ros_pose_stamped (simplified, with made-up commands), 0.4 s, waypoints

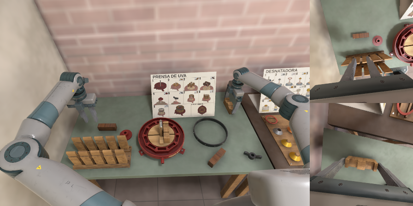R 783 -368 38, 0 0 -100, -100 6 0, 128. L 645 506 238, 0 0 -100, -13 -99 0, 39. Base. Camera 30 228 925, 70 -7 -71, -15 -99 -5
right_pose: {position: {x: 0.7827, y: -0.3681, z: 0.0379}, orientation: {x: 0.686, y: -0.728, z: 0.000, w: 0.001}}
right_gripper: {position: 0.1280}
left_pose: {position: {x: 0.6450, y: 0.5063, z: 0.2377}, orientation: {x: 0.998, y: -0.065, z: 0.001, w: 0.002}}
left_gripper: {position: 0.0395}
base: {forward: 0.0000, left: 0.0000, turn_left: 0.000}

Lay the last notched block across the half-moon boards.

right_pose: {position: {x: 0.7830, y: -0.3677, z: 0.0471}, orientation: {x: 0.686, y: -0.728, z: 0.000, w: 0.001}}
right_gripper: {position: 0.1052}
base: {forward: 0.0001, left: 0.0001, turn_left: 0.000}
